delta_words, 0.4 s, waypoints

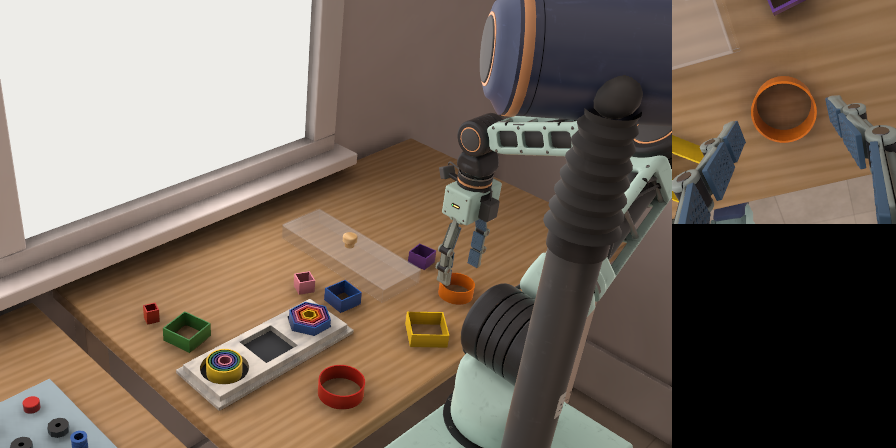R 299 903 1339, 0 100 0, 71 0 70, 82. Base. Camera 970, 3 52 85, 100 -7 0

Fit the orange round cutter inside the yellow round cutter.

R left 1 down 31 tipaway 0
